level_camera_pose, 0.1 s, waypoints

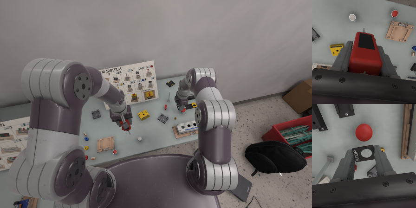R 170 803 532, 1 100 1, 23 1 -97, 41. L -163 647 324, 0 100 0, -97 0 -25, 46. Base. Camera 891, 0 82 57, 100 0 0
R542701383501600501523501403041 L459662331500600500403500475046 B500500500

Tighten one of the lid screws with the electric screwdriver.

R542701383500600500523500403031 L460662331500600500404500473036 B499499500
